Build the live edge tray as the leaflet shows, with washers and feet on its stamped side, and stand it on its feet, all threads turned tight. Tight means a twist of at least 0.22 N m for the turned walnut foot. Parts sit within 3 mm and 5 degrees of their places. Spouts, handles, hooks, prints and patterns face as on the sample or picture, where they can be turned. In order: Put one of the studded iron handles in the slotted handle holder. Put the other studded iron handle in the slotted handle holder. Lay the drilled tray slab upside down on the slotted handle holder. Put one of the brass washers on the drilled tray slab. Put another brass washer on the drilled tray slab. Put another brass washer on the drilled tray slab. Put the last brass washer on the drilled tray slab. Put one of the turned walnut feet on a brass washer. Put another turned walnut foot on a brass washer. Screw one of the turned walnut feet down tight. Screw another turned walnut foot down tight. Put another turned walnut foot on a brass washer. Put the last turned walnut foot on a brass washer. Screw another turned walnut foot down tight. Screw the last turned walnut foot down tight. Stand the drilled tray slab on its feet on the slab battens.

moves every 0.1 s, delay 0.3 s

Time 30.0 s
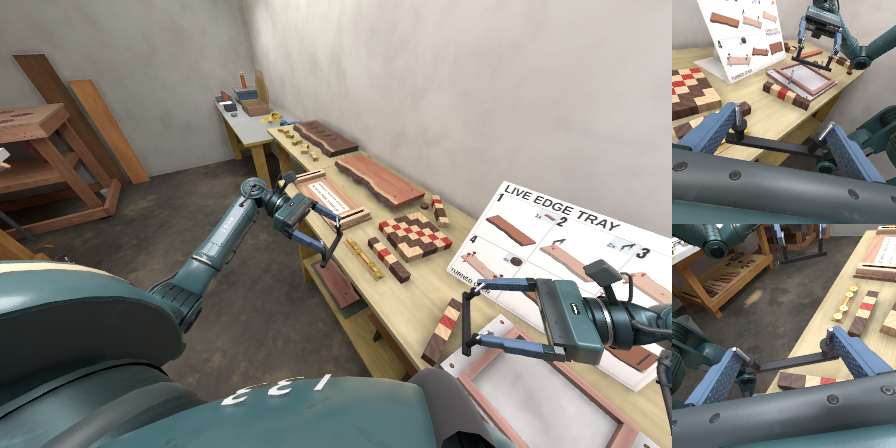C542 R566595299418544536539497592100e596608216 L499595348588528462461497408100e426599301

B509527484
B509529483
B510530482
B510531482
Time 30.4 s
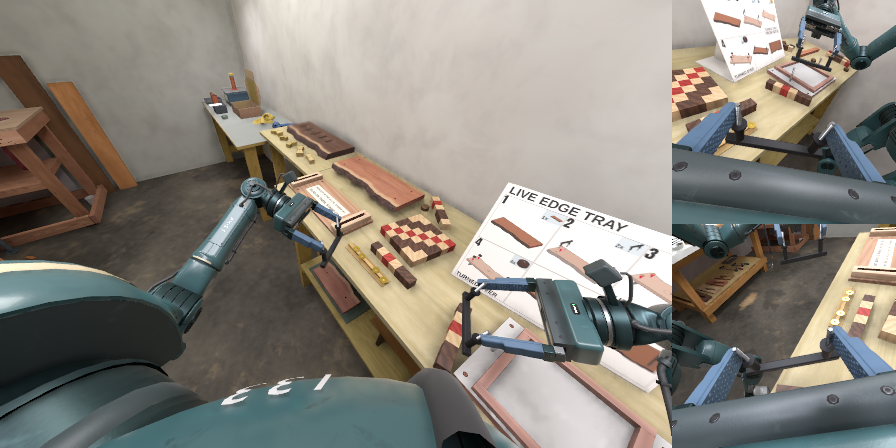C542 R566595299418544536539497592100e596608216 L499595348588528462461497408100e426599301

B510532481
B511533481
B512535480
B512536479
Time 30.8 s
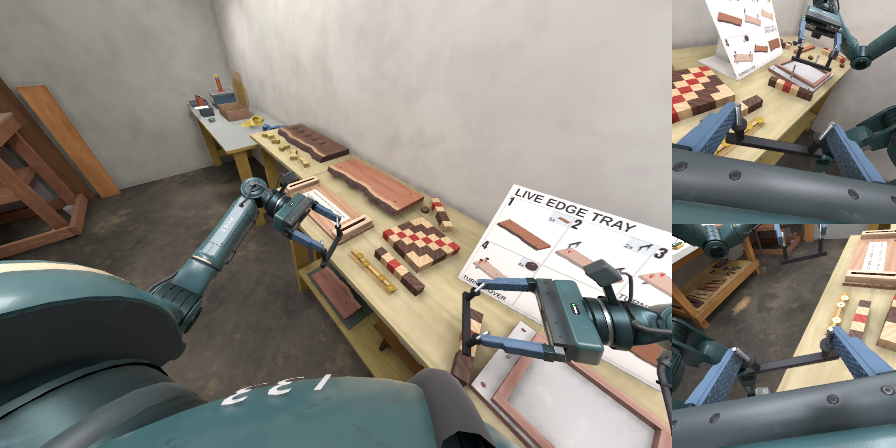C542 R566595299418544536539497592100e596608216 L499595348588528462461497408100e426599301

B512536478
B512537478
B512537478
B513538478
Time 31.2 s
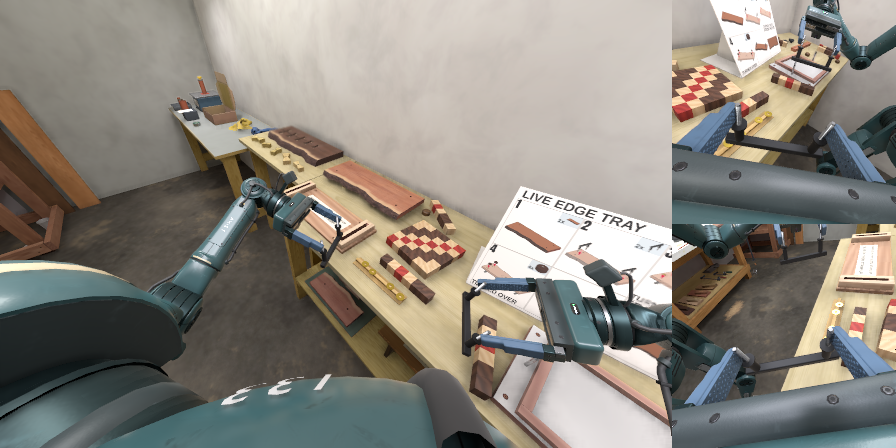C542 R566595299418544536539497592100e596608216 L499595348588528462461497408100e426599300

B513539478
B513540477
B513540477
B513540477
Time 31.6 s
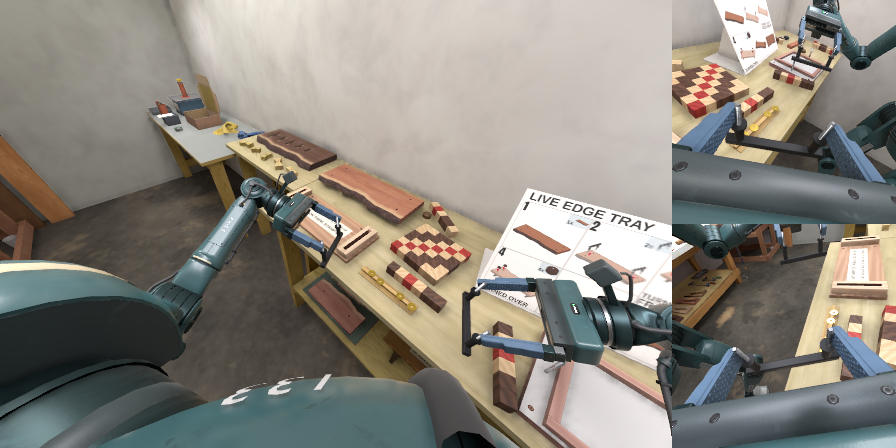C542 R566595299418544536539497592100e596608216 L499595348588528462461497408100e426599301

B513539477
B513539477
B513539477
B513540476
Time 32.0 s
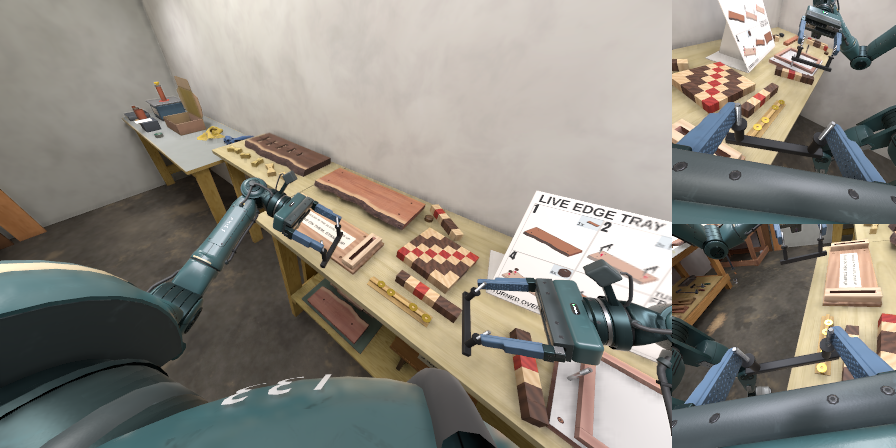C542 R566595299418544536539497592100e596608216 L499595348588528462461497408100e426599301

B513540477
B513539477
B513538478
B513538478
